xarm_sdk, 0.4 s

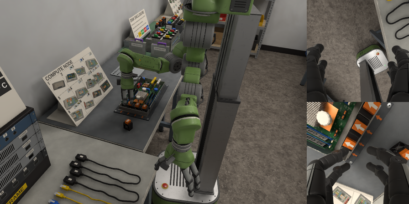R 403 70 93, 1 1 -100, -35 94 0, 33, tips 18 -24 147, 18 25 147, -18 25 146, -18 -25 146. L 115 607 179, 0 0 -100, 81 -58 0, 126, tips 18 74 147, 18 -74 147, -18 -74 147, -18 74 147. Base. Camera 157 1145 863, 8 -81 -58, -99 -12 4
right.set_servo_cartesian([403.3, 69.8, 93.3, 179.8, 0.8, -159.4])
right.set_gripper_position(224)
right.move_thumb(18.2, -24.5, 146.7)
right.move_index(18.4, 24.8, 146.9)
right.move_middle(-18.4, 25.1, 146.3)
right.move_ring(-18.4, -24.5, 146.4)
left.set_servo_cartesian([114.7, 607.4, 179.0, 179.8, 0.0, 54.4])
left.set_gripper_position(850)
left.move_thumb(18.4, 74.0, 146.6)
left.move_index(18.4, -74.1, 146.5)
left.move_middle(-18.4, -74.1, 146.5)
left.move_ring(-18.4, 74.1, 146.5)
base.move(0.0, 0.0, 0.0)

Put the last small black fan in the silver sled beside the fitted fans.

right.set_servo_cartesian([399.7, 102.7, 92.9, 180.1, 0.9, -122.4])
right.set_gripper_position(226)
right.move_thumb(18.2, -24.6, 146.7)
right.move_index(18.4, 25.4, 146.8)
right.move_middle(-18.4, 25.2, 146.3)
right.move_ring(-18.4, -24.3, 146.4)
left.set_servo_cartesian([114.7, 607.3, 179.1, 179.8, 0.1, 54.4])
